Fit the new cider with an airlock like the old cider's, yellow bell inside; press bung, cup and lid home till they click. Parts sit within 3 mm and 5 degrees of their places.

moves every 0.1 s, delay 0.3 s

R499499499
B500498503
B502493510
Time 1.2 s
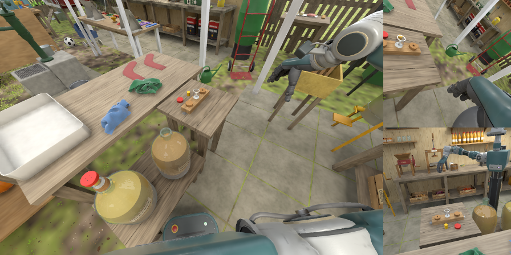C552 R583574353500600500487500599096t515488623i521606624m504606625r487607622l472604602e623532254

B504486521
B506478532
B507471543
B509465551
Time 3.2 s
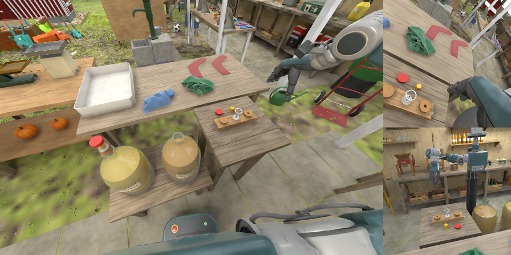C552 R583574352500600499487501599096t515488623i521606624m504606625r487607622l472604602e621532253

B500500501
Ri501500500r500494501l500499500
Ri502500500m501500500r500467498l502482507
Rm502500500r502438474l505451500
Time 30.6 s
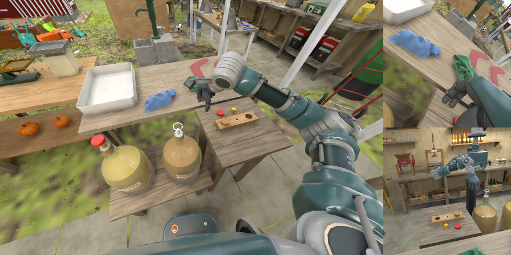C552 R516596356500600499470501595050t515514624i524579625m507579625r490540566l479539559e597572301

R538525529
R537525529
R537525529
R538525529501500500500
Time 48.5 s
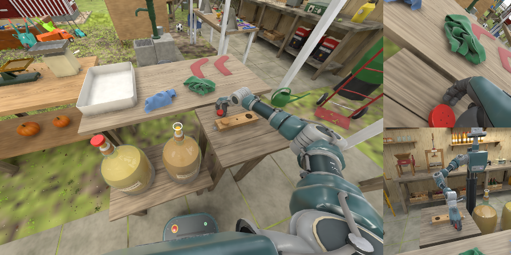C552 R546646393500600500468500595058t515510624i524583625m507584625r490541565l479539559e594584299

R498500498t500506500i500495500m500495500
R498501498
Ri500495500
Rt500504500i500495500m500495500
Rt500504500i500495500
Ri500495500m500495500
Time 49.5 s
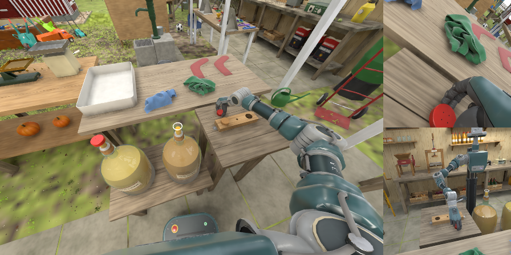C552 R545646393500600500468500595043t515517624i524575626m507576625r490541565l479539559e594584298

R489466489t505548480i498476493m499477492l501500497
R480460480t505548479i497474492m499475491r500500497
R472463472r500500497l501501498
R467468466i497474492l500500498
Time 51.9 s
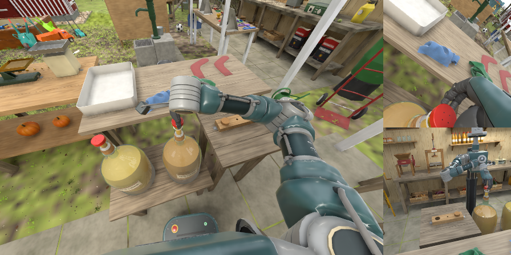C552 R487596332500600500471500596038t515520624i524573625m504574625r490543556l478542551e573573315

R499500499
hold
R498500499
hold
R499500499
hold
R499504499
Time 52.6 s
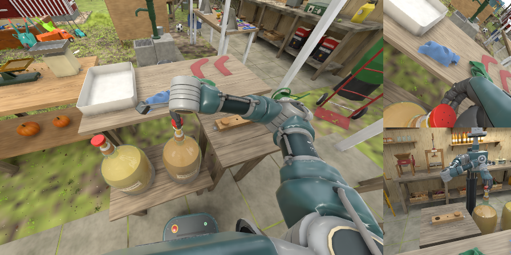C552 R486596332500600500471500596038t515520624i524573625m504574625r490543556l478542551e573573315

R499511499
R499514499
R499513498
R499509498
hold
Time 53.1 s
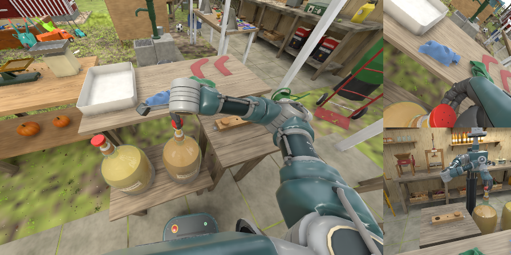C552 R486598332500600500471500596038t515520624i524573625m504574625r490543556l478542551e574574315

R499501499500500501500
R499500499
hold
R499503499
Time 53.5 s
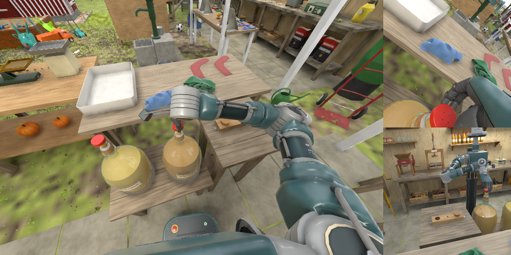C552 R486602332500600500471500596038t515520624i524573625m504574625r490543556l478542551e574576314

R499508499
R499513499e503502498
R500515499e504504497
R500517499499500499500
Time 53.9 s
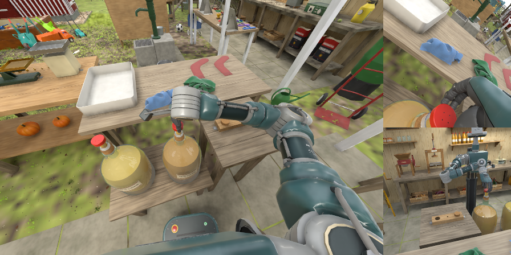C552 R486603332499600500471500596038t515520624i524573625m504574625r490543556l478542551e575577314

hold
R500515499
hold
hold
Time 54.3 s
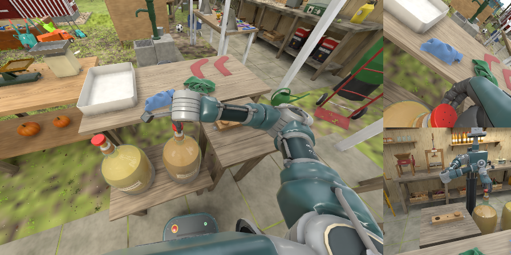C552 R486605333499600501471499596038t515520624i524572625m504573624r490543556l478542551e575577315

R500509499
R500504499
R500500499
R499496498
R499496498
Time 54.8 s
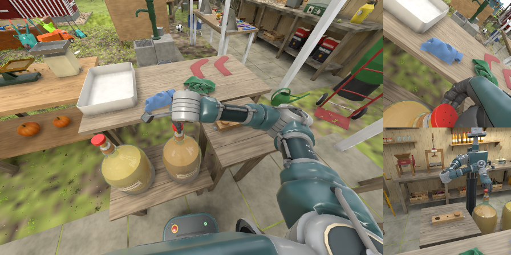C552 R486605333499600501471499596038t515519624i524572625m504573624r490543556l478542551e575577315

hold
hold
R499498499t502527493i498487497m501488496
R499499499t500499500i500499500m500499500
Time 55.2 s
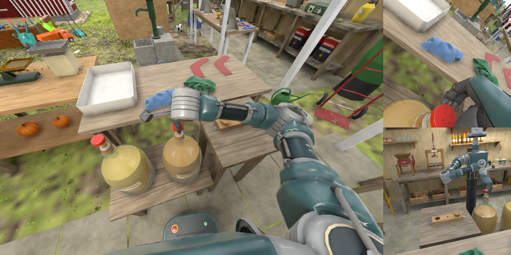C552 R486604332500600500471500596038t515519624i524572625m504573624r490543556l478542551e575577314

Ri500501500m500501500
Rt500499500i500502500m500501500
R499499498t500499500i500502500m500502500
R499497498t500499500i500502500m500502500
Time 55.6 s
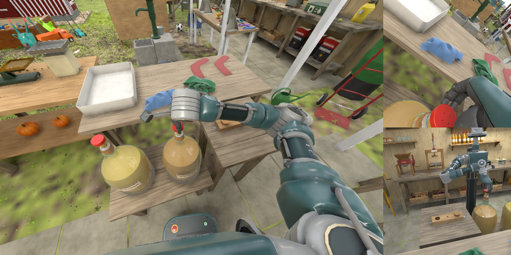C552 R486604332500600500471500596041t515517625i524573625m504574625r490543556l478542551e575577314

R499490499t500493499i500508500m501509500r500500503l500499503
R500480498t500491499i500511500m501512500r500499504
R504469494t500494500i500508500m502509500r500498507l501498506
R508463487i500503500m501503500l500499504e506472504
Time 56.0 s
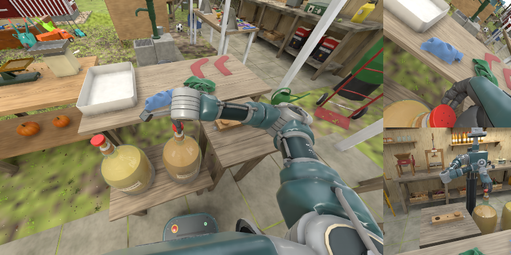C552 R486602332500600500471500596048t515514625i524577626m504578625r490543557l478541551e574576314

R515465480m501498500r500501503l500500503e516462500
R520473474t500501500r500500502l500500502e523461495
R518483477r500500502e521474493
R512490483r500499503e514483494
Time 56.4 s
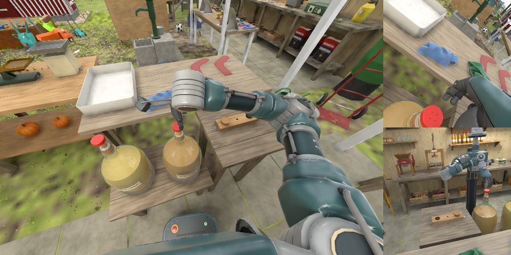C552 R489590329500600500471500596062t515508624i524585626m506586625r490541563l478540557e575569315

R505495492r500499501l501500501e509490496
Rr500499501
R499500499
hold
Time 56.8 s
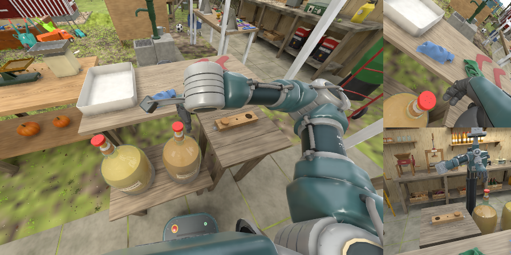C552 R496584321500600500471500596060t515509624i524585626m506584625r490541566l478540558e582557314

Rl500499501
hold
hold
hold
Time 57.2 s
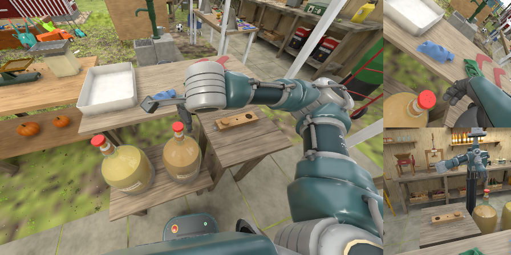C552 R496584321500600500471500596060t515509624i524585626m506584625r490540566l479540559e583556313

hold
hold
hold
hold
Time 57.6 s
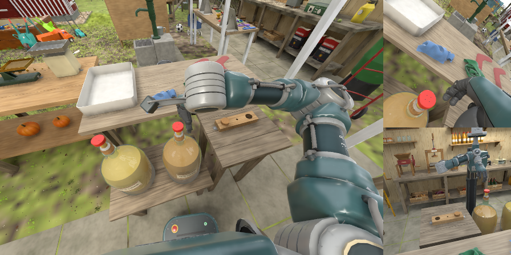C552 R496584321500600500471500596060t515509624i524585626m506584625r490540566l479539560e583556313

hold
hold
hold
hold
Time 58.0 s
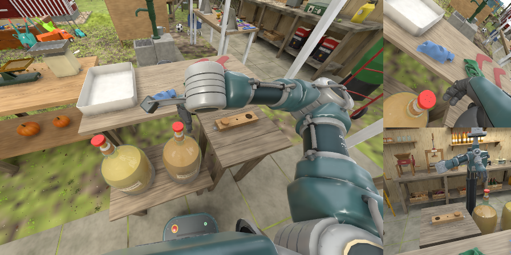C552 R496584321500600500471500596060t515509624i524585626m506584625r490540566l479539560e583556313

done
